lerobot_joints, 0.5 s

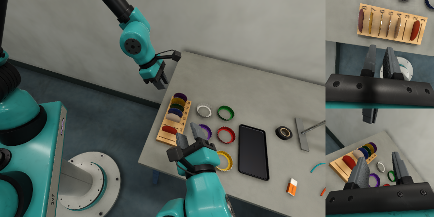R joints 9 36 116 -106 -64 158, 615 -117 226, 12 98 -19, 64 7 77, 45. L joints -1 29 114 159 -11 -15, 598 125 172, 44 -25 -86, -52 -85 -2, 17. Camera 480 -264 616, 18 52 -84, 97 -23 6
{"right_j1.pos": 8.7, "right_j2.pos": 35.7, "right_j3.pos": 116.3, "right_j4.pos": -106.1, "right_j5.pos": -63.6, "right_j6.pos": 157.6, "right_grip.pos": 48, "left_j1.pos": -1.4, "left_j2.pos": 28.6, "left_j3.pos": 114.3, "left_j4.pos": 159.1, "left_j5.pos": -11.5, "left_j6.pos": -15.5, "left_grip.pos": 18}

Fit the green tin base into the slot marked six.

{"done": true}
